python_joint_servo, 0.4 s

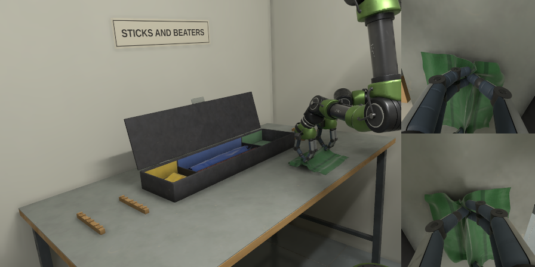R joints -29 -22 113 -21 -57 -146, 362 -104 844, 0 0 -100, -100 -2 0, 0, tips 0 -7 145, 12 4 146, -12 4 147. L joints -32 -21 113 -24 -59 -140, 358 90 844, 0 0 -100, 100 2 0, 0, tips 0 7 145, 12 -3 146, -12 -4 146. Torso joints 716. Base. Camera -291 1261 1295, 72 -65 -24, -68 -72 -8
right.servo_j([-0.501, -0.378, 1.977, -0.367, -0.990, -2.550])
right.gripper.move(0.000)
right.move_thumb(0.000, -0.007, 0.145)
right.move_index(0.012, 0.004, 0.146)
right.move_middle(-0.012, 0.004, 0.147)
left.servo_j([-0.566, -0.366, 1.968, -0.424, -1.029, -2.443])
left.gripper.move(0.000)
left.move_thumb(0.000, 0.007, 0.145)
left.move_index(0.012, -0.003, 0.146)
left.move_middle(-0.012, -0.004, 0.146)
torso.move(0.716)
base.move(0.000, 0.000, 0.000)

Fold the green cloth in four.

right.servo_j([-0.500, -0.380, 2.003, -0.362, -1.015, -2.562])
right.move_thumb(0.000, 0.023, 0.126)
right.move_index(0.012, -0.017, 0.134)
right.move_middle(-0.012, -0.020, 0.133)
left.servo_j([-0.567, -0.367, 1.994, -0.420, -1.055, -2.454])
left.move_thumb(0.000, -0.021, 0.127)
left.move_index(0.012, 0.018, 0.134)
left.move_middle(-0.012, 0.018, 0.134)
